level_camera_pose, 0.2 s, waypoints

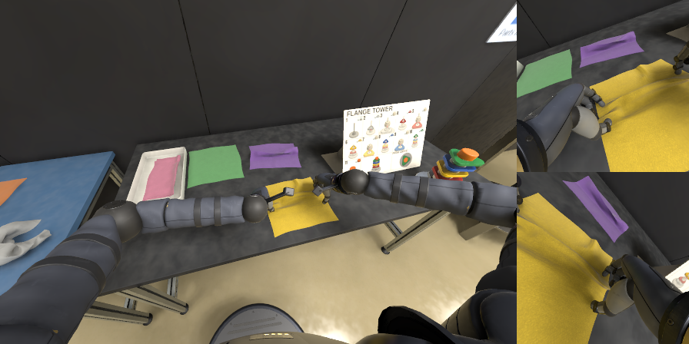R 250 566 422, 8 100 2, -25 0 97, 37, tips 14 12 124, 15 83 125, 6 44 74, -10 39 64, -22 40 57. L 48 567 371, 37 92 10, 25 1 -97, 14, tips 16 -30 122, 16 -75 125, 6 -44 70, -10 -40 62, -21 -40 56. Base. Head -8 46. Camera 581, 0 72 70, 100 0 0
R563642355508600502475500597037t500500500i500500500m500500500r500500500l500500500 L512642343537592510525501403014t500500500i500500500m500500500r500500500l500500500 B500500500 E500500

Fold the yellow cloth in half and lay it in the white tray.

R563643355508600502476500597041t502496500i500503500r500501501l500500501 L512643342537593509525499403014t499511502i499500500m500500501r500501500l500501500
